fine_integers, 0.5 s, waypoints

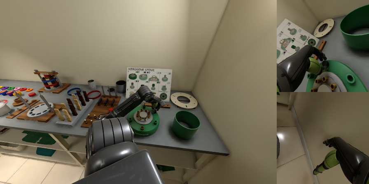R 224 -325 511, -10 -20 -97, 99 7 -12, 96, tips 15 -12 123, 21 106 124, 4 106 125, -13 107 122, -28 104 102. L 356 461 956, 2 -1 -100, -93 -38 -2, 21, tips 14 -26 125, 24 -60 126, 6 -65 124, -10 -42 59, -22 -41 54. Base. Head 66 35. Camera 55 82 1437, 33 75 -57, 92 -40 0
22356,-32465,51121,20710,22546,-3338,9600,1497,-1207,12305,2111,10568,12423,396,10635,12531,-1254,10673,12161,-2816,10439,10221,35576,46104,95574,-25996,17498,-325,2099,1354,-2634,12510,2409,-5999,12572,633,-6468,12446,-1011,-4164,5913,-2179,-4091,5354,0,0,0,11575,6096

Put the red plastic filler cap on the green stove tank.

22305,-32478,51129,20707,22544,-3338,9600,1492,-1200,12307,2112,10562,12425,393,10631,12533,-1256,10666,12164,-2816,10434,10224,35553,46351,97679,-26010,17518,-301,5617,1474,-1119,12449,2409,-8216,12548,637,-8158,12530,-1007,-4159,6259,-2105,-3882,5796,-63,-40,0,11571,6093
